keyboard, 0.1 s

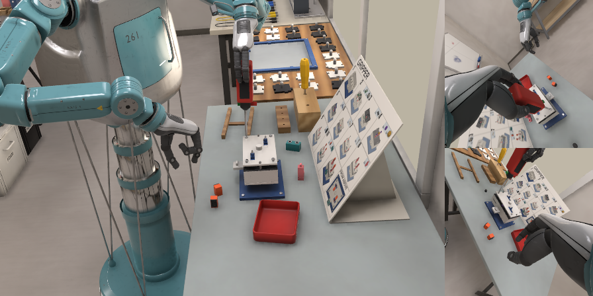R -139 606 981, 0 100 0, 92 0 40, 17, tips 15 24 124, 15 69 125, 7 44 74. L 12 505 1227, 1 100 -1, 4 1 100, 36, tips 12 -21 124, 24 -72 125, 7 -73 125. Base. Camera 1599, -4 51 86, 100 9 0

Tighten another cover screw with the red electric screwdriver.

L> x15
